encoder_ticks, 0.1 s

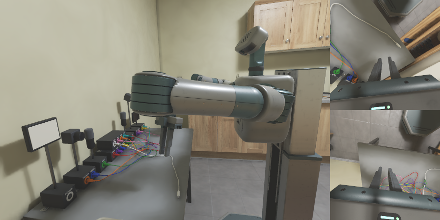R joints 112 90 -94 139 -88 92 -131, 406 -439 1022, 27 0 -96, 0 100 0, 23. L joints 103 37 -100 132 -91 95 -30, 474 196 967, 14 23 -96, -83 55 1, 23. Torso joints 669. Base. Camera 314 842 1301, 21 -96 -20, -98 -21 -6
3325,3077,982,3631,1044,3094,552,23,3225,2473,911,3553,1016,3132,1709,23,669,0,0,2048

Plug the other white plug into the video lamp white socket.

3327,3079,984,3635,1046,3095,553,23,3226,2474,912,3557,1017,3133,1712,23,669,0,0,2048
